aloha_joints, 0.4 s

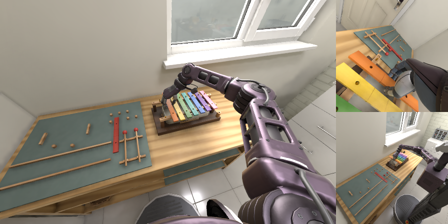R joints 85 39 -88 71 120 -68 -70, 559 -127 126, 7 1 -100, -5 100 1, 21, tips 12 22 105, 20 56 105, 5 57 105, -8 36 47, -18 35 43. Torso joints 608. Base. Head -13 47. Camera 129 -20 548, 66 -15 -74, -22 -97 0
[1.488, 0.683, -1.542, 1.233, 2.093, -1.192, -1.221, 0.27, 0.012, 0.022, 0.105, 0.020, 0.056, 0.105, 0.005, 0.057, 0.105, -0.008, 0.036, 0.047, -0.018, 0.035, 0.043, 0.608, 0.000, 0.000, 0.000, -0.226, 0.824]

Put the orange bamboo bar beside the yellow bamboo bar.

[1.484, 0.683, -1.541, 1.232, 2.092, -1.189, -1.224, 0.08, 0.014, 0.036, 0.101, 0.019, 0.050, 0.103, 0.005, 0.049, 0.102, -0.008, 0.036, 0.046, -0.018, 0.035, 0.043, 0.608, 0.000, 0.000, 0.000, -0.225, 0.824]
